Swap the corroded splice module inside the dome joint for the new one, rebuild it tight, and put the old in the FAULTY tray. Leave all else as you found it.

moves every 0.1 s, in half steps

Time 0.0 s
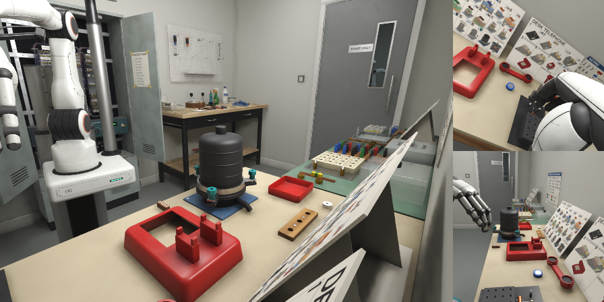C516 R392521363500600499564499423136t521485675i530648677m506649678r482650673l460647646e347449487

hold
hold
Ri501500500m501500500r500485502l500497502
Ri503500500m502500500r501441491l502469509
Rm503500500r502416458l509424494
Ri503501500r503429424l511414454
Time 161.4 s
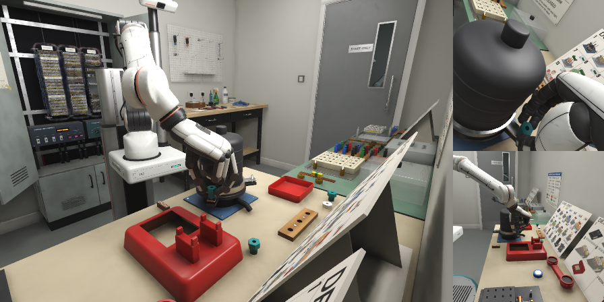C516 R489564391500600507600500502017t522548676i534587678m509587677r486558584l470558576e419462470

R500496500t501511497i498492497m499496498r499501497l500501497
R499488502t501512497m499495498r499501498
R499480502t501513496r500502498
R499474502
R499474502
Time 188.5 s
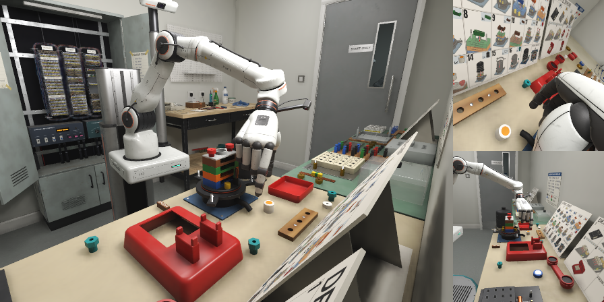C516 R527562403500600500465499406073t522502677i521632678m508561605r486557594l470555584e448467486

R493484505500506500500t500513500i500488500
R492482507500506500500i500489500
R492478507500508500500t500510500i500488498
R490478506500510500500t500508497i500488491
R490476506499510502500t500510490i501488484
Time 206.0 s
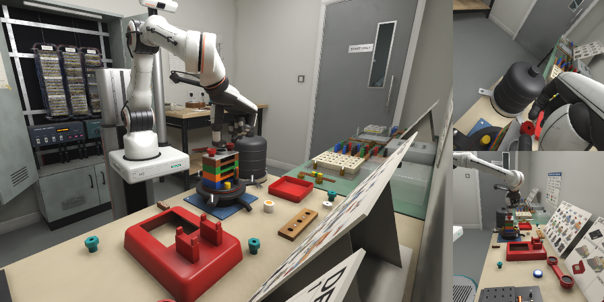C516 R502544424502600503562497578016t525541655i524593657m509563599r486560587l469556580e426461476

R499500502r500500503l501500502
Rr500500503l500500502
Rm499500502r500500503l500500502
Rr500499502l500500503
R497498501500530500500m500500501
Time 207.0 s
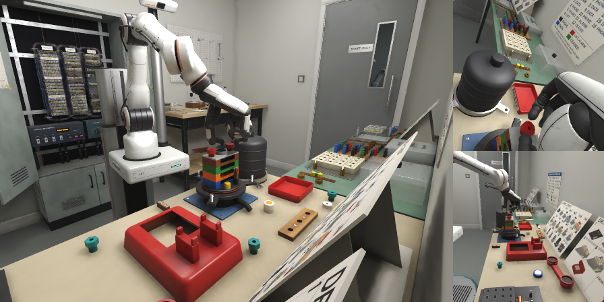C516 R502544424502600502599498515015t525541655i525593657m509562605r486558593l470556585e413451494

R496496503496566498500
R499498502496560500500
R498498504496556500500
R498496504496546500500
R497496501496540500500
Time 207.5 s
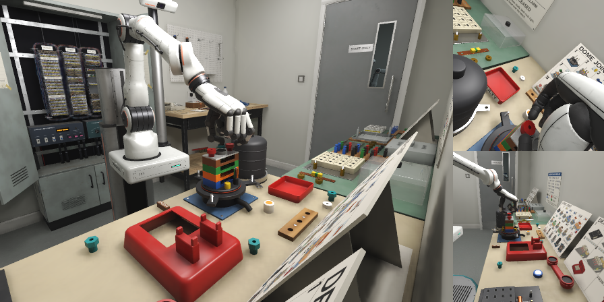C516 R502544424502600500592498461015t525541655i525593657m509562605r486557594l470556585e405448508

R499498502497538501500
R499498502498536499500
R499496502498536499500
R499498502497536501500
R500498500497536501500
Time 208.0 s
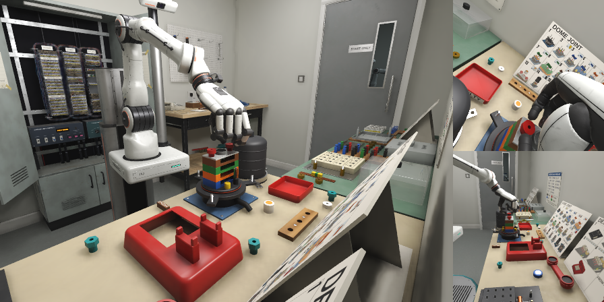C516 R502544425503600499573497432015t525541655i525593657m509562605r486557594l470556585e401448512

R500498500497536501500
R497498501499536502500
R497498501499536502500
R498498499499536502500
R500498500499542502500
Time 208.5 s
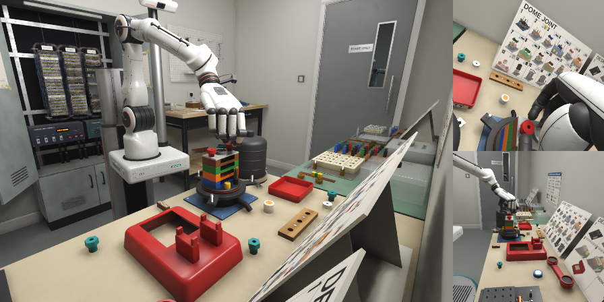C516 R502544425502600498546497411015t525541655i525593657m509562605r486557594l470556585e402448512

R500500500498556504500
R500500500498568504500
R500498500499576502500
R500498500499584502500
R500500500498588504500
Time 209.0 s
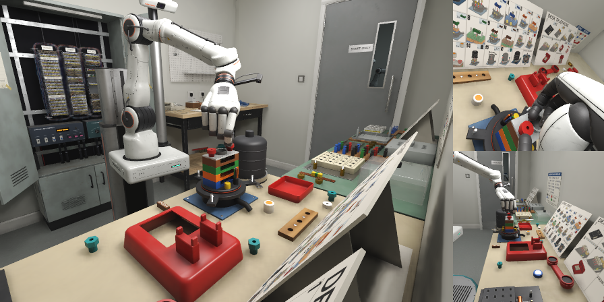C516 R502544425501600497491497400015t525541655i525593657m509562605r486557594l470556585e414450506

R500500500500592504500
R500500500503594504500
R500502500503598504500
R499506502503598504500
R501506503502580501500t499505500i500495500
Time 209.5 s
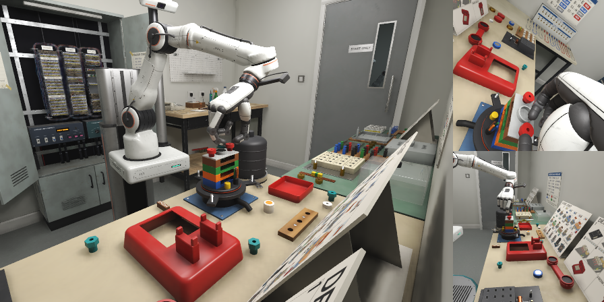C516 R502544424497600497412496452015t525541655i525593657m509562605r486557594l470556585e440460493

R499506502502540501500
R496502503504510502500t500504500i501495500
Rt500502500i501495500
R497500501t500502500i500499500
Rt500500499i500497499
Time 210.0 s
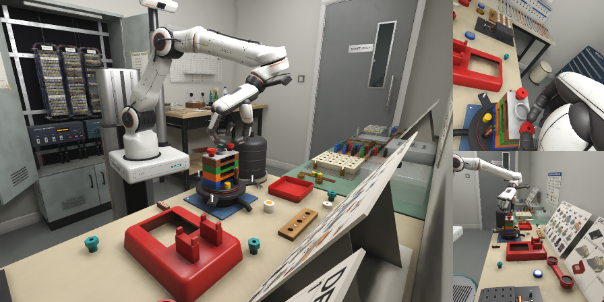C516 R502545425496600499405496469008t524546655i525588657m509562605r486557594l470556585e445464489

R497500501500498500500t500501498i500496498m500500498r500500498l500500498
Rt501502499i501494498m500500497r500500497l500500497
R497500501500480500500t501503499m500500496r500500497
R497500501501442498500r500500498l501500498
R497500501501412498500
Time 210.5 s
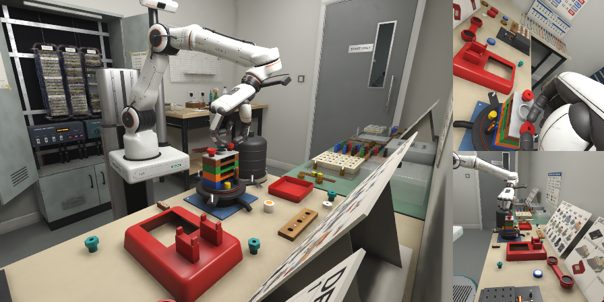C516 R502545424497600498418497443008t525545654i525586657m509562601r486557590l470556582e440460493

R496500503500404500500m500500499r500501499
R496500503500404500500t500504499r500501499l500501499
R496500503501404498500
R496502503501404498500t500505498i501494498m500500498r499500498l500500498
R496502503499410497500
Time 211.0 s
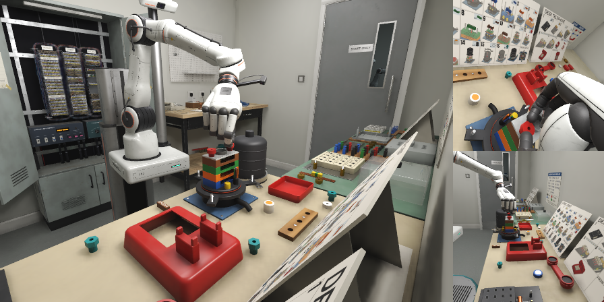C516 R502544424498600497495497400008t525545654i525586657m509562599r486558588l470556580e416450505

R496502503500420496500t500506498i501493497m500500498l500500499
R495502504502426496500
R495502504501438498500t500507498i501492497m500500498r500501498l501501499
R496502503499452497500i502490496
R496502503499462497500t501508497l501500498
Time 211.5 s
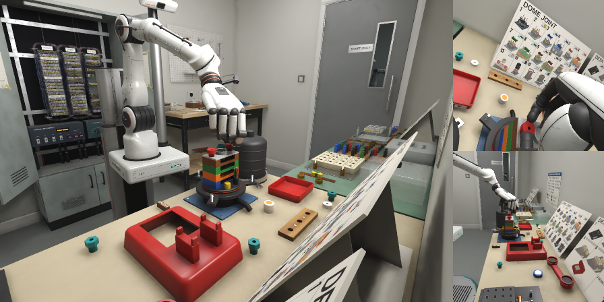C516 R502544424501600497551497414007t524546654i525587657m509562597r486558586l470557578e403448511

R496502503501464498500
R496502503501464498500t501509496i502488495m500501499r500501499l500500499
R496502503501464498500
R496502503501464498500
R496502503503464499500t501510496i502487494m500500498r500501498l501500499
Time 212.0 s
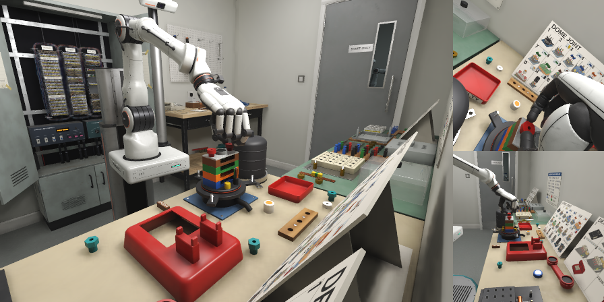C516 R502544424502600497575497433008t524546654i525587657m509563596r486559585l469557577e402448512

R496502503502464501500
R496502503500464500500t502512495i503485493m500500498l501501498
R496502503501464498500
R496502503503462499500
R496502503503456499500t501513494i502484492m500500499r499500498l500500499
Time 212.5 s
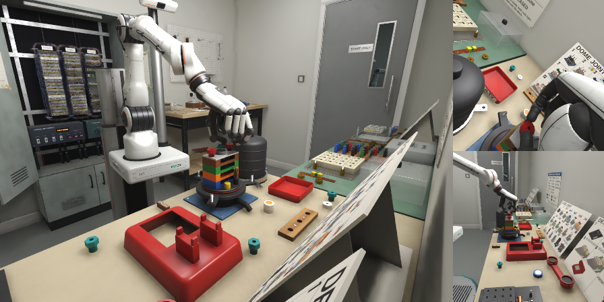C516 R502544424502600498594497467008t524546654i526587657m509563594r486560583l470558575e405448508

R496502503503448499500
R496502503503444499500t501515494i503483492m500500498r500501498
R496500503503442499500
R497500501503430499500t502516493i503482491m500501498l500501499
R497500501503420499500i504481490r500501499
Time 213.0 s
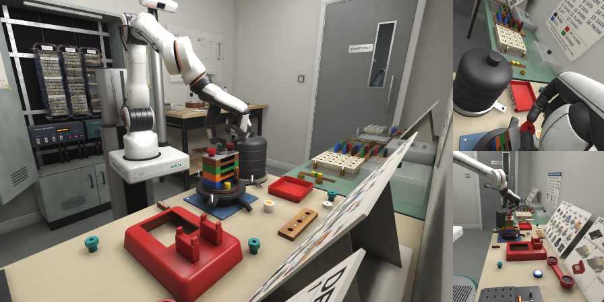C516 R502544424503600500597497524008t524546655i525587657m509563591r486560581l469559574e413451495

R497500501503412499500
R497500501504404500500t503517492i504480490m500500499r499501498l501500499
R497500501504414500500
R497500501504450502500
Rt502512495i502487494
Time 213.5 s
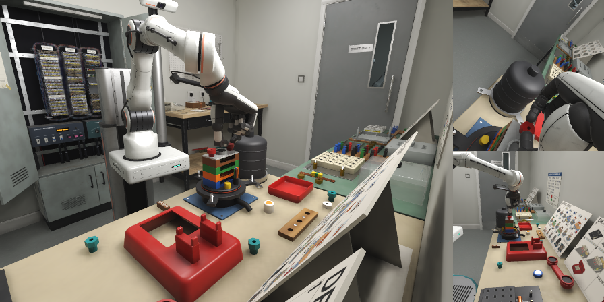C516 R502544424502600502562497578008t524546655i526587657m509564590r485561580l469559573e426460477

R497498501502498501500t500503499i501497499r501500500l500500501
Rt500499500i500501500
Rt500498500i500502500
Rt500497500i500503500r499500500
Rt500497500i500503500r499500500
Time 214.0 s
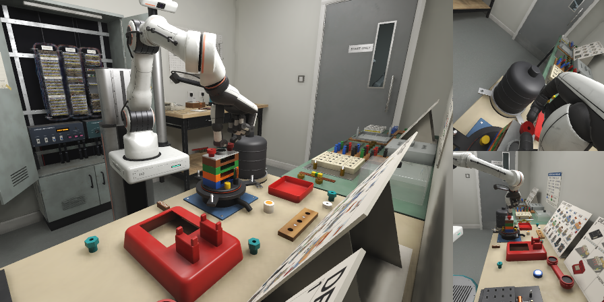C516 R502544424502600502562497579011t524544655i526589657m509564590r486561580l469559573e426460476

R497498501t500496500i500504500
Ri499503500m500499505r500498503l501498503
Ri499502499m500499508r500499505l501498505
R497498501500512500500m500500508r500498505l500500505
R497498501500548500500m499500508l500500505
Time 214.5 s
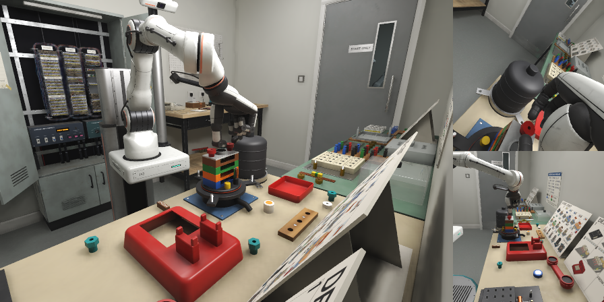C516 R502545424502600503565497576016t524540655i525593657m509563597r486559585l469557578e426460477

R496496503500582500500t500501500m499499507r500497506l500500504
R495494504498594499500m500499506
R496496503496594498500m500500503r500498505l501500502
R499496502496582498500r500500503
R498496504496570498500m500500501l501499501
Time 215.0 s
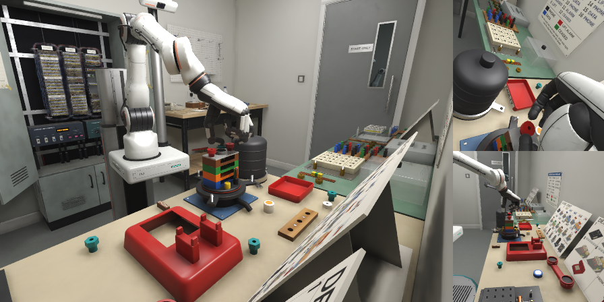C516 R502544424502600502600498502015t524541655i525593656m509562605r486556592l469557583e412451496

R496496503496562498500r500501502l501499501
R496498503496558500500
R499498502496548500500l501499501
R499498502496542500500
R499498502497538501500
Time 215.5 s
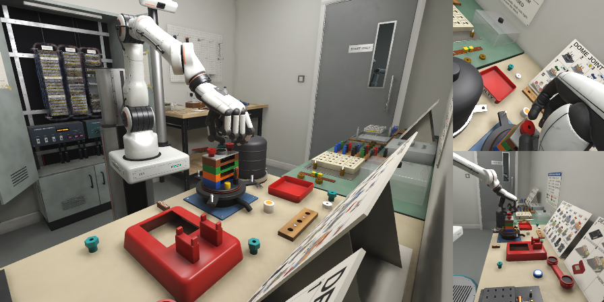C516 R502544424503600499589497455015t524541655i525593656m509562605r486557594l470556584e404448508

R499498502497536501500
R499498502497534501500
R499496502498536499500
R499498502497536501500
R499500502499536502500
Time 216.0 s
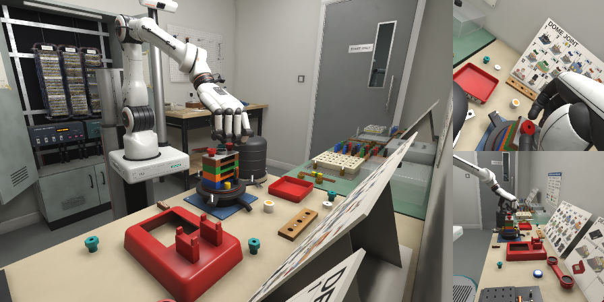C516 R502544425502600498569497428015t524541655i525593656m509562605r486557594l470556584e401448512

R500498500499536502500
R498498499497538501500
R500498500497538501500
R499498502499540502500
R499498502499552502500
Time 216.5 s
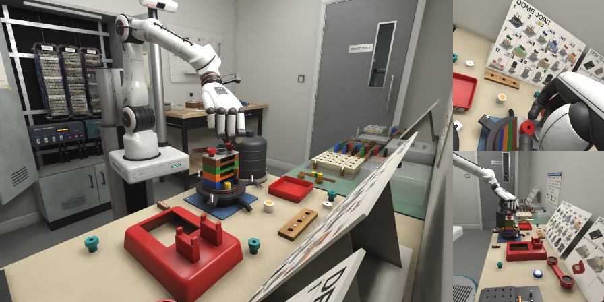C516 R502544425502600497538497407015t524541655i525593656m509562606r486557594l470556584e402448511

R498498499499564502500
R500498500498570504500
R500500500498580504500
R500500500501588503500
R500500500501594503500
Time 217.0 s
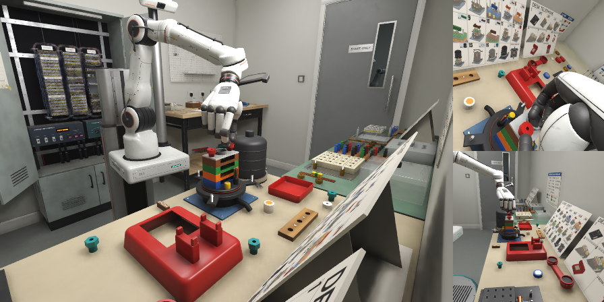C516 R502543424500600496465497406015t524541655i525593656m509562606r486557594l470556584e417450505

R500500500500598504500
R499504502502598505500
R501506503503596504500
R501506503504576502500t500504500i500495500
R499506502504540502500
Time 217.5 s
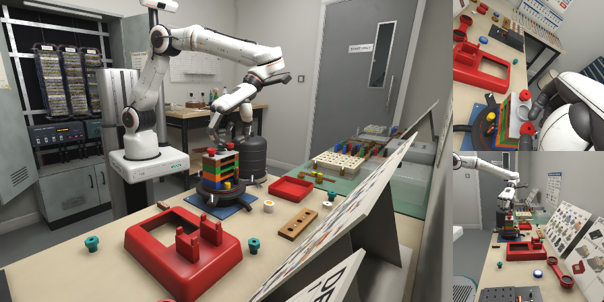C516 R503544424497600498408496460012t524543655i525591657m509562606r486557594l470556584e442461492

Rt500504500i500495500
R496500503502498501500i500495500
Rt500502500i500495500
Rt500500499i500497499
Rt501501498i501497498m500500498r500500498l500500499
R497500501500498500500t500504498i501495498m500500496r500501497l500500498
